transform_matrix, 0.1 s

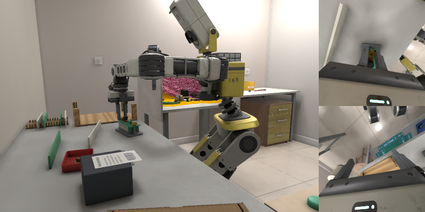R 310 -171 915, 0 0 -100, 0 100 0, 110. L 455 127 805, 0 0 -100, -89 -45 0, 20. Base. Camera 284 1124 1022, 0 -99 -17, -100 1 -2
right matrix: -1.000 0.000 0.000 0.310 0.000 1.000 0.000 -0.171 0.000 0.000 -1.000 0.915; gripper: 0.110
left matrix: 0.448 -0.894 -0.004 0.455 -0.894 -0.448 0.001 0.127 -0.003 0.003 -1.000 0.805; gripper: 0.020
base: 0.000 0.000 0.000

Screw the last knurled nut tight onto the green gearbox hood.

left matrix: -0.016 -1.000 -0.002 0.452 -1.000 0.016 0.003 0.126 -0.003 0.003 -1.000 0.806; gripper: 0.000
